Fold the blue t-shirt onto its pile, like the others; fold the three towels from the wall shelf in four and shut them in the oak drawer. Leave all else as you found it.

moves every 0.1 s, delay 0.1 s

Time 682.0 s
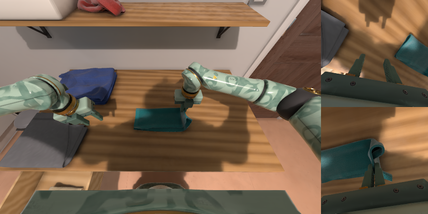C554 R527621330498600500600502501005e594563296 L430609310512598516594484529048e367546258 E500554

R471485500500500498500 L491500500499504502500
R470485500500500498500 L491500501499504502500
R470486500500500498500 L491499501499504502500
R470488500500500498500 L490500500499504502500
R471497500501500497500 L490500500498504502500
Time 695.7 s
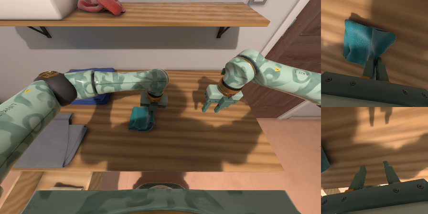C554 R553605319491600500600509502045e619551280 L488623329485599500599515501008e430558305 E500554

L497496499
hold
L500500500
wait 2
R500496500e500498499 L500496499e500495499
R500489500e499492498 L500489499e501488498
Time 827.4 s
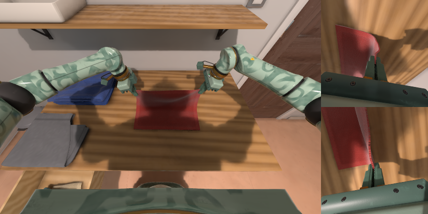C554 R551614354474596510500489599003e607560289 L469614353526596508497493600003e404558297 E500554

R499510480505500502500 L499511482509499502500
R500512475507501502500 L499512477511499502500
R500512475507501502500 L499512477511499502500
R499513476506500503500 L498512478511499501500
R499513476506500503500 L498513479510498501500
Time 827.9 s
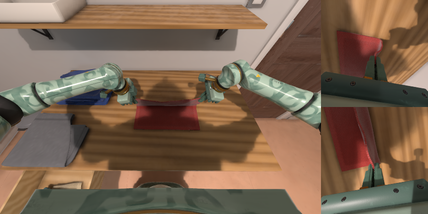C554 R551620343471593520502479598003e615565280 L468620343523594525496475597003e396562291 E500554

R500514478506501502500 L499514481509499501500
R500516481506501502500 L500516482508499500500
R499518482506500503500 L499518482508499500500
R499517482506500503500 L499517483508499500500
R499517482506500503500 L499516483508499500500
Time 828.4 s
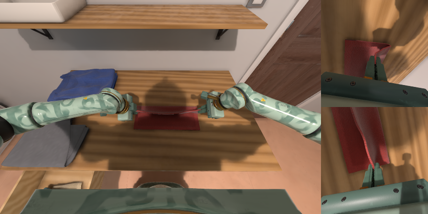C554 R550629332466589531504469595003e621569268 L467629333521589540494460591003e391569283 E500554

R499517482506500503500 L499517483507499500500
R499517482506501503500 L499517483507500499500
R500516483505501503500 L499516484507500499500
R499509489503500502500 L499509490505499500500
hold
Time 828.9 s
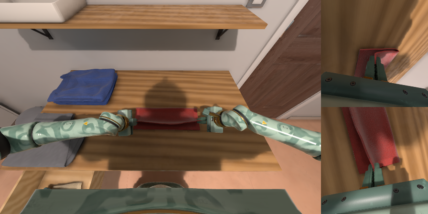C554 R550637323462584540507460591003e625573257 L467638325522583551492449586003e388577274 E500554

L501500500
hold
hold
R500506492 L500505493
R500512486500500500519 L500510488500500500519
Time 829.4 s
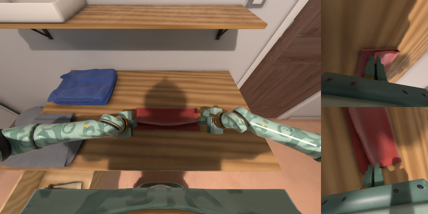C554 R550638322462583540507460591003e625573256 L467638324521583552492448585003e388578274 E500554

R501508487 L500507488
R501502490501500500521 L500502489500500500507
R500499485 L499500485
R501497479499500499505 L499497479499500500505
R502489484496500498500 L498488482497500501500
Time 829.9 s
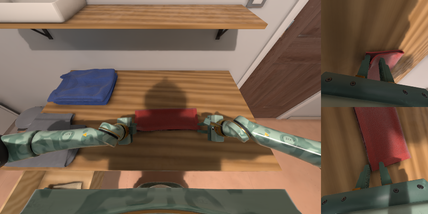C554 R550641314462583540507459591029e627573252 L467640317521583552492448585028e387580270 E500554

R503481493493499498504 L496480490495500502504
R504478498491499497500 L496476494494500503500
R503479498490500497500 L495477494494501503500
R501486501490505499500 L491481496496505503500
R500493506491511501500 L487487499498510504503
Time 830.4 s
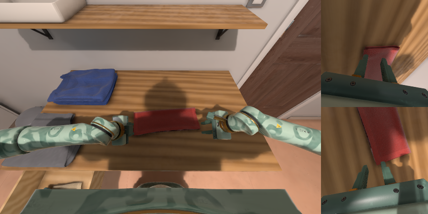C554 R552631311466590528506473596033e629568254 L465630311518588544495456590033e385575271 E500554

R500497509492515501500 L486490499498512505500
R500498509492515500503 L486491499498512505500
R500498508491515501500 L486490499498512505500
R500497508491515501505 L485490499498512505504
R500497508492515501500 L485490499499512505500
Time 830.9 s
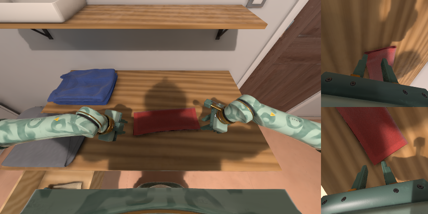C554 R552630315471593521532489594038e626570260 L457624311519591537519460590040e379566270 E500554

R500497508492515500500 L486491499499512504500
R500498507492515500500 L486491499498511504500
R500498508492515501500 L485490499498511505503
R500498508492515501500 L485490499498512505500
R499497507492515501503 L485490499498512505500
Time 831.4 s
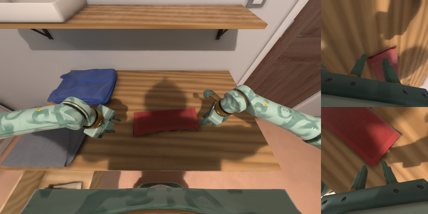C554 R552629320475596513557504582038e622572265 L449619310518594530542465584043e373558266 E500554

R499497507492515501500 L484490499499512505500
R499498507492515500500 L485491499499512505500
R500500507493514500500 L485494500499514505500
R500502506495513499500 L484496502499515505503
R500503505496513499500 L483497502499516504500
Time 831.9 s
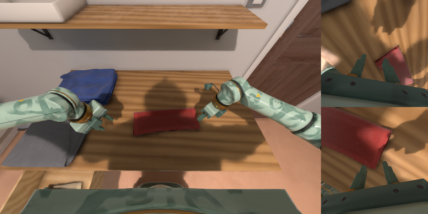C554 R552628324477597506577515561041e617573270 L441615310516596523565472571044e370552262 E500554

R499503505497513499500 L483497502499516504500
R499503505497512499500 L483498501499517505500
R499503505496512499500 L483498502499517505500
R499503505496513499500 L483497502499516505500
R500503505497513499500 L483497502499516505503
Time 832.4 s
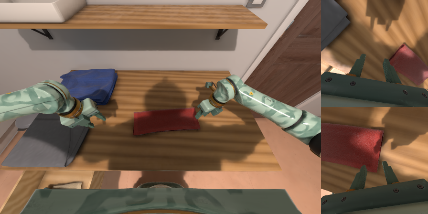C554 R551630327480598504590517540041e614575273 L431613311514598516585480548046e368549259 E500554

R500503506497512499500 L483497502499517505500
R500503505496513499500 L483498502499517505500
R499503505496513499500 L483498502499516504500
R499503505497512499500 L482497502499516504500
R499503505497512498500 L483497502499516505500
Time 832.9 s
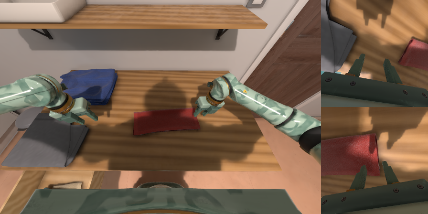C554 R551632330483598501597517516041e610577276 L422612313509599511597489519049e366547256 E500554

R499503505497512499500 L484498502499515505500
R500502503498508499500 L490499501500510503500
L497499500
L500499499500500500500
hold
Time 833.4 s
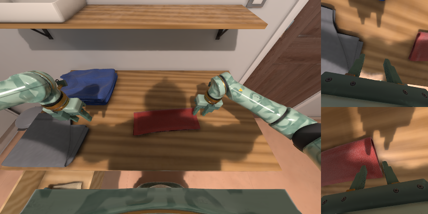C554 R551633332485599500599515501041e608578278 L416611313505599509600494501049e366546255 E500554

R499502500
R497517500
R495530500
R496522500
R499508500
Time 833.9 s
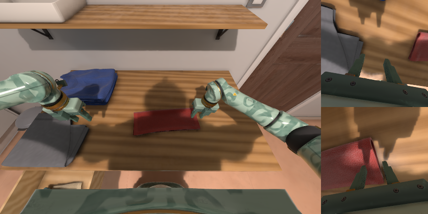C554 R549641332485599500599515501041e605581277 L416611313505599508600494502049e366546255 E500554

hold
hold
R500505500
R500511500e499500501
R500508499e500498502
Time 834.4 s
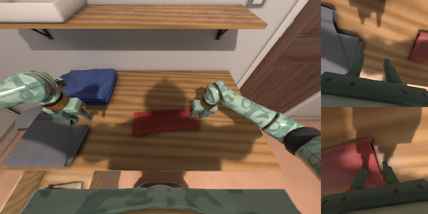C554 R549644332485599500599515502041e604583277 L416611313506599509600494502049e366546255 E500554

hold
hold
R499504499499500501493
R497504499500500501487
R495504499
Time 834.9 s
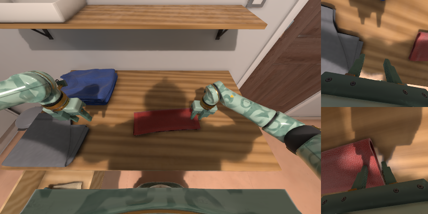C554 R549645332485599500599515501029e605582278 L416612313506599509600494502049e366546255 E500554

R495503500500499500490
R494503499500499501490
R496502499500500500493
R496502499
R495502499500500500491
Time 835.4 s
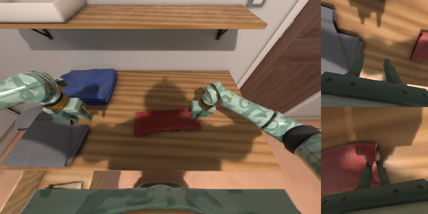C554 R547644332485599500599515502013e604582278 L416611313506599509600494502049e366546255 E500554

R496502499500500500495
R496502499499500500495
R496502499
R496502499500500500500
hold
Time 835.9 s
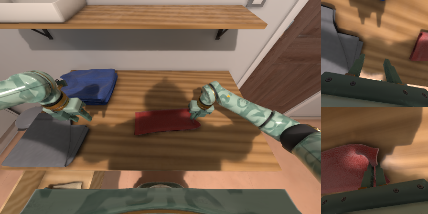C554 R545644332485599500599515502007e602582279 L416611313506599509600494502049e366546255 E500554

hold
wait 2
R497487499500500499500e503489507
R496474499500500498500e505482512
R497478500 Le500497501
hold
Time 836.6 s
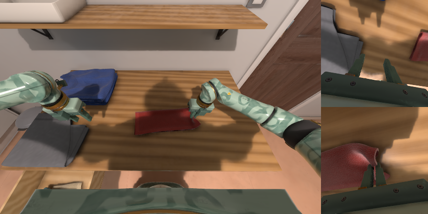C554 R544639332486599500599514502007e604578281 L416611313506599508600494502049e366546255 E500554

hold
hold
R486488499500500497500
R473475498500500493500e483482525
R467470498500500492500e478472532
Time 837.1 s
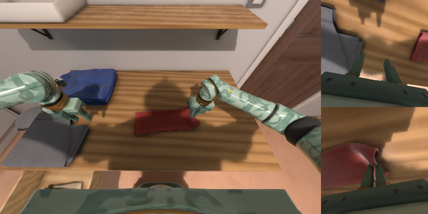C554 R542635331488599500599512502007e602577284 L416611313505599509600494502049e366545255 E500554

R467472497500500493500e475472530
R467477497500499495500e473475526
R467483497500499496500e472482521
R467485497
R466485496499500498500
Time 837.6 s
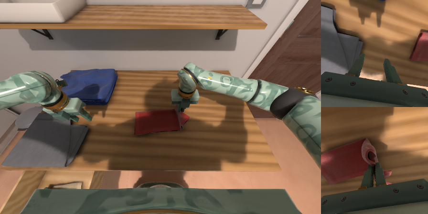C554 R524622330500600500600500503007e589564298 L416612313505599508600494502049e366545255 E500554

R466485496499500498500
R468487497500499498500
R480492498e481491507
hold
hold
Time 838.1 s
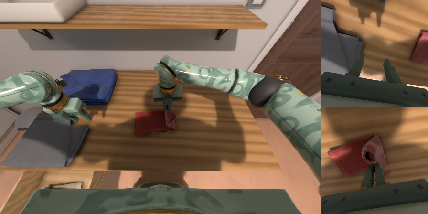C554 R508615329504600500600496504007e574559305 L416612313506599508600494502049e366545255 E500554

hold
hold
hold
hold
hold
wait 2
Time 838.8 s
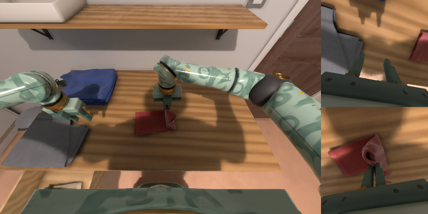C554 R508615329503600500600497504007e574558305 L416611313506599509600494502049e366545255 E500554

hold
R481508498500500498500
R462517496500499496500e456500505
R453520495500499495500e446500502
R455520496501499495500
R461524496501499497500
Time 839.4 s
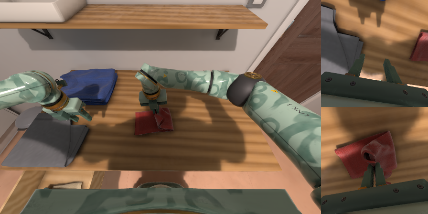C554 R493623328509600499599491505007e559559306 L416612313506599508600494502049e366545255 E500554

R465528496500499499500
R466530497500499499500
R468527497501499499500
R480516498
hold
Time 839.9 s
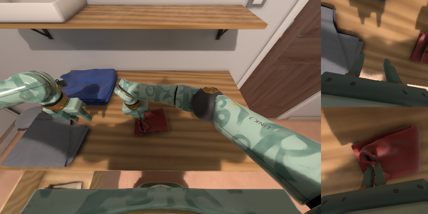C554 R475637326513599500599487507007e534565298 L416612313506599508600494502049e366545255 E500554

hold
hold
hold
R500500499
R500501499
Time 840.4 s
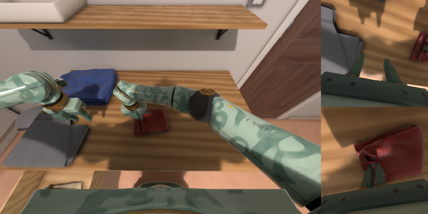C554 R474637326512599500599488507007e532566297 L416612313506599509600494502049e366545255 E500554

R500505499
R499509499500501500510
R497507499500501501500
R495503499500500503513
R492501499500500507500
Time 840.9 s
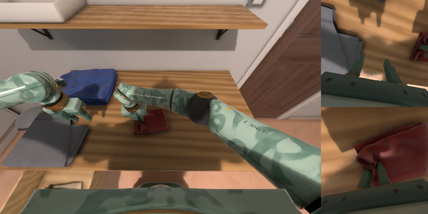C554 R473640326511599500599489506028e530567296 L416612313506599508600494502049e366545255 E500554

R489500499500500511504
R486498499500500512500
R484496498500500511500
R488486499500500507500
R493478499500500504500
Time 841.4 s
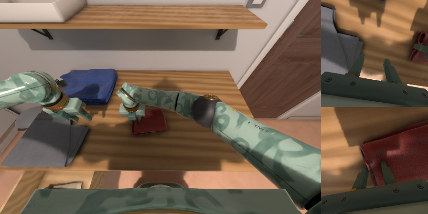C554 R466639325493600500600507506033e535570296 L416612313506599509600494502049e366545255 E500554

R497483500
hold
hold
hold
R509488500500501499503 L504500501500500501500
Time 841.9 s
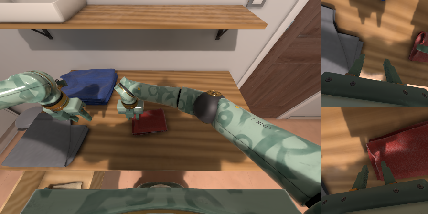C554 R465634325491600500599509506033e536568298 L416612313506599508600494502049e366545255 E500554

R518477501500501498505 L508501502501500502500
R522473503500501497500 L510501503
R523474502500501496500 L510501503501500502500
R530479501500501497500 L514502503500499502500
R538485501500501498503 L520503503500499503500
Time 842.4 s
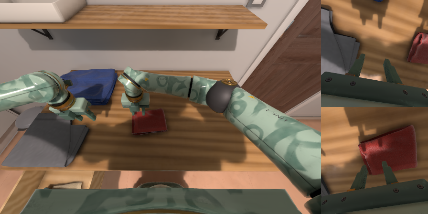C554 R475622326495600501600505504038e545562303 L421612315503600510600497502049e368547259 E500554

R542488501499501498500 L523503504500499503500
R543488500 L523502505500499503500
R542488500500500498500 L522503504499499503500
R542489500500501498503 L523503504499499503500
R542489500499501498500 L523502504500499502500
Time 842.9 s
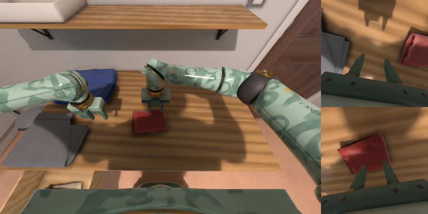C554 R497616327498600501600502503044e565557306 L433614317497600508600503504049e374551271 E500554

R542489500499500498500 L524503504500499503500
R540491498500500498500 L528505505500499503500
R539495496 L534506507499499503500
R538496495 L537506507499499504500
R538496494499500500504 L538506507499498504500
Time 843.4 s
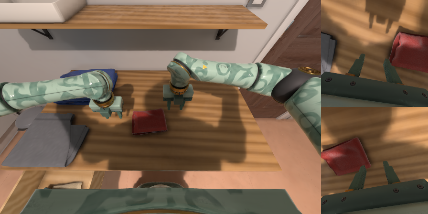C554 R519611326500600501600500502044e585553303 L449617320491599507599508506049e386554285 E500554

R537496494 L537507507499498504500
R537496494 L536506507500499503500
R537496495 L537506507500499503500
R536496495 L537507507499499504500
R531497495 L539510506499498504500
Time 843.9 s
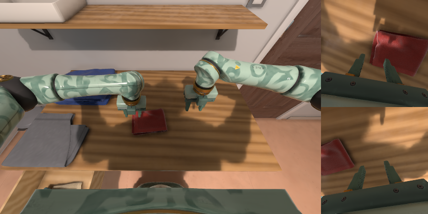C554 R539609323500600500600500502048e604550295 L469621325484599505598516509049e407556299 E500554

R526499495 L542513506499498503500
R523499496 L542514505499498502500
R522499496 L542515505499498502500
R523499496 L543515505499498503500
R521499496 L540513504499499503500
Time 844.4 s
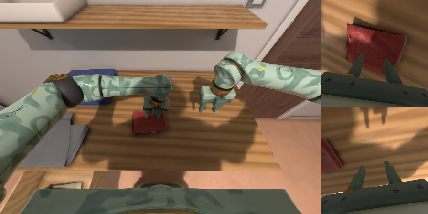C554 R553609321500600500600500502048e615548286 L492629328477597501597523512049e434560305 E500554

R513499497 L525508502
L508503501500500500500
hold
hold
hold
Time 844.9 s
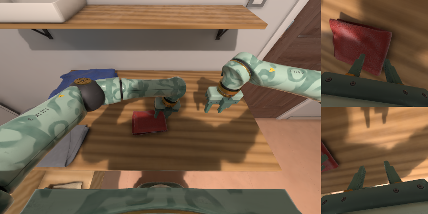C554 R558608320500600500600500502048e619547282 L501632329475597500596525512049e449562304 E500554

hold
L506514499
L512527499
L510520499
L503506499
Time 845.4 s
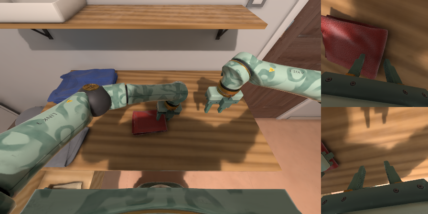C554 R558609320500600500600500502048e619547282 L504639329475597499596525512049e452566302 E500554

hold
L499500500
hold
L501501500
L500507499
